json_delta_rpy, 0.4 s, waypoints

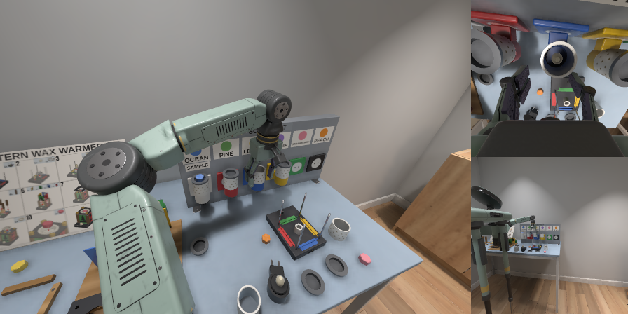R 629 -244 165, 11 0 -99, 9 -100 1, 72. Base. Camera 242 -28 500, 82 -27 -51, -31 -95 0

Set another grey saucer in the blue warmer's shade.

{"arm": {"position": {"x": -53.3, "y": 82.9, "z": -37.2}, "rotation": {"roll": -0.3, "pitch": 1.4, "yaw": 26.0}}, "base": {"forward": -0.1, "left": 0.0, "turn_left": 0.0}}
